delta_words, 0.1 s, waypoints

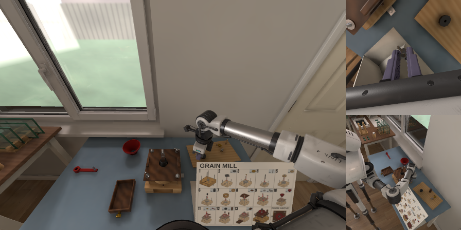R 129 513 353, 0 100 1, 46 -1 89, 14. Base. Camera 724, 0 60 80, 100 0 0

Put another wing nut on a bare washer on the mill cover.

R left 80 up 20 near 50 cw 10 close 14 B500500500
